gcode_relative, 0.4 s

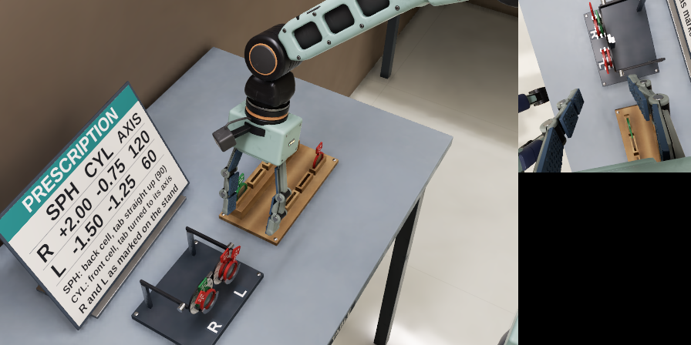R 523 124 179, 1 26 -96, 100 -2 0, 70. Base. Camera 139 723 1044, 35 -58 -74, -86 -51 -2

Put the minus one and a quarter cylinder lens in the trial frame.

G91 G1 X-8.9 Y-5.5 Z35.3 A-11.7 B0.2 C-0.1 S89.8
